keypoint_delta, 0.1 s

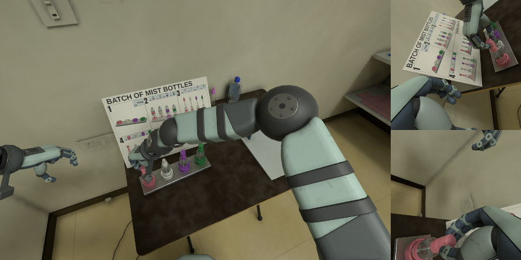R -179 530 301, 1 100 -1, -92 1 38, 13, tips 13 26 104, 20 51 105, 6 51 105, -8 36 47. L -380 450 246, -1 100 -1, -50 -1 -87, 49, tips 12 -8 104, 20 -70 105, 5 -70 105, -8 -34 55. Base. Head 0 48. Camera 660, 0 74 67, 100 0 0

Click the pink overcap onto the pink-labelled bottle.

R500502501488500504512500494t502515495i499493498m499494498r500500500 L500500500498500496502500504t500500500i500500500m500500500r500500499 B500500500
